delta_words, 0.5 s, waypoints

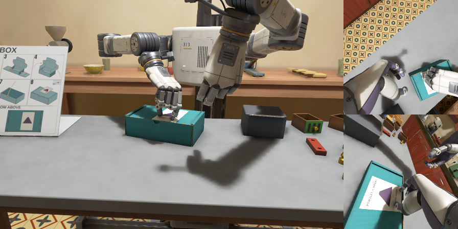R -14 207 650, -10 99 -9, 74 1 -68, 19, tips 15 23 124, 15 71 125, 6 43 74, -10 40 66, -21 39 59. L 84 111 545, -9 66 74, 25 -71 66, 29, tips 15 -25 124, 24 -68 125, 6 -68 125, -10 -40 66, -22 -39 60. Base. Camera 287, 0 31 95, 100 -1 0

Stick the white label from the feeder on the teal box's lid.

R left 15 up 37 away 8 tipaway 0 open 1t501500500i500500500m500500500r500500500l500500500 L down 1 near 1 tipaway 0 open 1t500500500i500500500m501500499r500500499l500500500 B500500500
